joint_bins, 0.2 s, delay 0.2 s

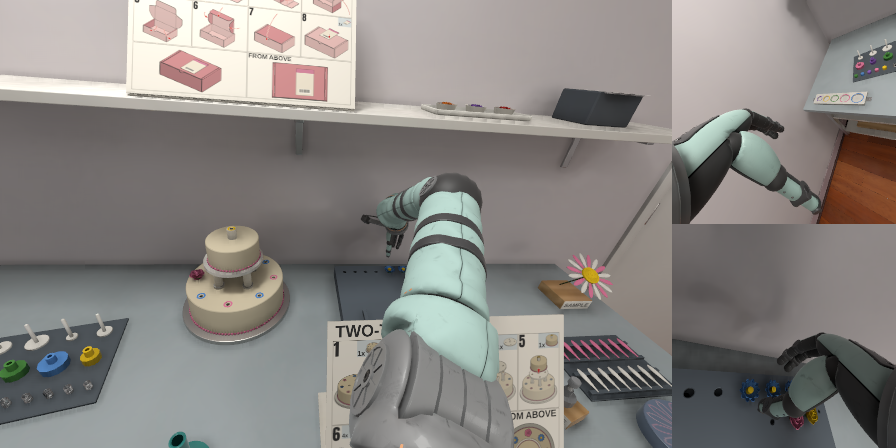R joints 27 108 -83 59 113 -40 82, 184 -853 129, 0 1 -100, -14 -99 -1, 47, tips 13 10 105, 20 69 106, 5 69 105. L joints 15 131 17 98 147 -85 47, 408 364 507, 0 0 -100, -100 0 0, 81, tips 13 10 103, 18 -89 104, 3 -90 105. Torso joints 280. Base. Head -66 27. Camera 75 -85 615, 32 -81 -48, -91 -41 8

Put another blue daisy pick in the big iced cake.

127 125 128 126 128 129 128 150 128 128 128 128 128 128 128 128 128 128 128 128 128 128 128 128 255 128 128 128 128 128 128 128 128 128 128 128 128 128 128 128
